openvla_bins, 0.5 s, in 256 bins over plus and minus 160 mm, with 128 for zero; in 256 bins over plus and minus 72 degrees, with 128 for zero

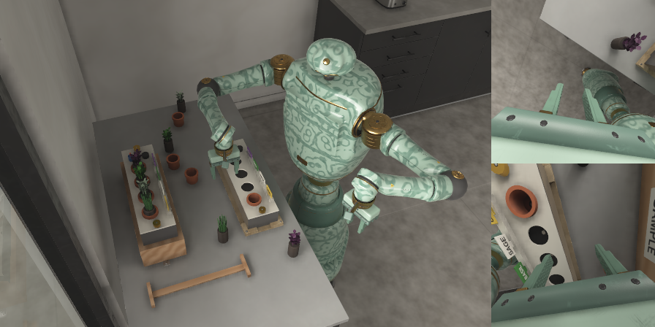R -80 36 1733, 0 69 72, -95 24 -23, 80. L 360 200 1463, 1 69 73, -60 -58 55, 38. Base. Camera 1438, 0 -69 -72

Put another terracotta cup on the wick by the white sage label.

53 108 182 128 128 128 186 128 128 128 128 128 128 87 128 128 128
